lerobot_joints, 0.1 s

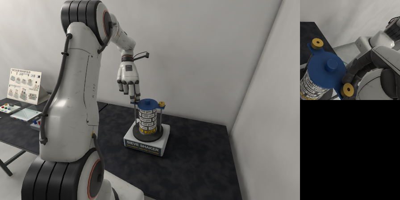R joints -23 33 77 -58 135 117, 540 152 302, -1 0 -100, -81 -58 1, 25, tips 14 42 176, 35 87 177, 9 90 177, -14 60 79, -31 60 72. Torso joints 583. Base. Camera -13 -227 671, 77 39 -50, 45 -89 0
{"j1.pos": -23.1, "j2.pos": 33.4, "j3.pos": 76.7, "j4.pos": -58.3, "j5.pos": 135.2, "j6.pos": 117.2, "grip.pos": 18, "thumb_x.pos": 13.9, "thumb_y.pos": 41.9, "thumb_z.pos": 176.2, "index_x.pos": 34.8, "index_y.pos": 87.3, "index_z.pos": 177.4, "middle_x.pos": 8.8, "middle_y.pos": 89.5, "middle_z.pos": 177.4, "ring_x.pos": -14.1, "ring_y.pos": 60.4, "ring_z.pos": 79.3, "little_x.pos": -31.1, "little_y.pos": 59.8, "little_z.pos": 72.1, "t1.pos": 583.1, "forward.pos": 0.0, "left.pos": 0.0, "turn_left.pos": 0.0}

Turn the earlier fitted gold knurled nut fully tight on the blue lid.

{"j1.pos": -23.1, "j2.pos": 33.4, "j3.pos": 76.5, "j4.pos": -58.4, "j5.pos": 135.6, "j6.pos": 117.1, "grip.pos": 22, "thumb_x.pos": 15.4, "thumb_y.pos": 39.0, "thumb_z.pos": 176.2, "index_x.pos": 34.3, "index_y.pos": 91.3, "index_z.pos": 177.4, "middle_x.pos": 8.8, "middle_y.pos": 94.1, "middle_z.pos": 177.3, "ring_x.pos": -14.7, "ring_y.pos": 60.2, "ring_z.pos": 79.5, "little_x.pos": -30.4, "little_y.pos": 58.9, "little_z.pos": 72.4, "t1.pos": 583.2, "forward.pos": 0.1, "left.pos": 0.0, "turn_left.pos": 0.0}
